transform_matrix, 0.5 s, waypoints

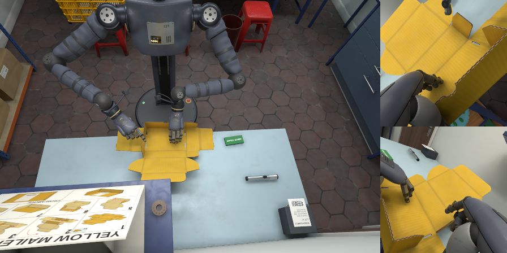R 515 -138 94, 10 28 -95, 77 59 25, 70, tips 15 -12 123, 16 101 125, 6 44 74, -10 40 66, -21 39 59. L 476 38 13, 7 4 -100, -97 22 -6, 96, tips 14 16 120, 21 -106 124, 4 -107 125, -13 -107 122, -28 -104 102. Base. Camera 984 15 1071, -45 9 -89, 9 99 6
right matrix: -0.631 0.770 0.099 0.515 0.759 0.585 0.284 -0.138 0.160 0.255 -0.954 0.094; gripper: 0.070; thumb: 0.015 -0.012 0.123; index: 0.016 0.101 0.125; middle: 0.006 0.044 0.074; ring: -0.010 0.040 0.066; little: -0.021 0.039 0.059
left matrix: -0.215 -0.974 0.068 0.476 -0.975 0.218 0.038 0.038 -0.052 -0.058 -0.997 0.013; gripper: 0.096; thumb: 0.014 0.016 0.120; index: 0.021 -0.106 0.124; middle: 0.004 -0.107 0.125; ring: -0.013 -0.107 0.122; little: -0.028 -0.104 0.102
base: 0.000 0.000 0.000

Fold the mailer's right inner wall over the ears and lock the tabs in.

right matrix: -0.379 0.890 0.253 0.498 0.880 0.262 0.396 -0.161 0.287 0.373 -0.883 0.117; gripper: 0.071; index: 0.016 0.104 0.124
left matrix: -0.218 -0.976 0.011 0.471 -0.974 0.219 0.053 0.041 -0.054 0.001 -0.999 -0.001; gripper: 0.092; thumb: 0.015 0.016 0.121; middle: 0.005 -0.091 0.128
